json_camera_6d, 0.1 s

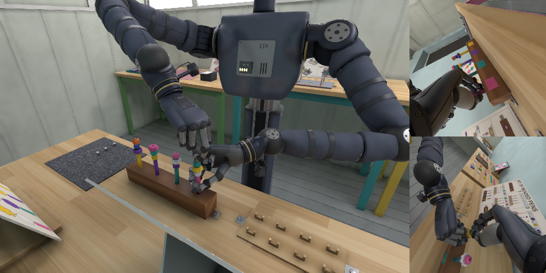R -19 38 490, 4 92 39, 72 24 -65, 1, tips 20 39 123, 23 53 124, 6 58 126, -10 43 56, -22 42 51. L -16 119 519, -53 61 -59, 83 24 -50, 0, tips 14 -40 123, 25 -54 126, 5 -50 124, -10 -43 56, -22 -42 51. Base. Camera 407, -3 -89 -46
{"right": {"position": [-0.019, 0.038, 0.490], "rotation": [0.695, -0.307, 0.650, 0.718, 0.242, -0.653], "gripper": 0.001, "thumb": [0.020, 0.039, 0.123], "index": [0.023, 0.053, 0.124], "middle": [0.006, 0.058, 0.126], "ring": [-0.010, 0.043, 0.056], "little": [-0.022, 0.042, 0.051]}, "left": {"position": [-0.016, 0.119, 0.519], "rotation": [0.164, 0.757, 0.633, 0.832, 0.238, -0.501], "gripper": 0.000, "thumb": [0.014, -0.040, 0.123], "index": [0.025, -0.054, 0.126], "middle": [0.005, -0.050, 0.124], "ring": [-0.010, -0.043, 0.056], "little": [-0.022, -0.042, 0.051]}, "base": [0.000, 0.000, 0.000]}

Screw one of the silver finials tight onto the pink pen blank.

{"right": {"position": [-0.019, 0.036, 0.490], "rotation": [0.695, -0.303, 0.652, 0.718, 0.244, -0.652], "gripper": 0.000, "thumb": [0.017, 0.043, 0.122], "index": [0.022, 0.051, 0.124], "middle": [0.006, 0.051, 0.123], "ring": [-0.010, 0.043, 0.056], "little": [-0.021, 0.041, 0.051]}, "left": {"position": [-0.012, 0.116, 0.525], "rotation": [0.171, 0.757, 0.631, 0.829, 0.236, -0.507], "gripper": 0.000, "thumb": [0.014, -0.039, 0.123], "index": [0.025, -0.055, 0.126], "middle": [0.005, -0.051, 0.124], "ring": [-0.010, -0.043, 0.056], "little": [-0.021, -0.042, 0.051]}, "base": [0.000, 0.000, 0.000]}
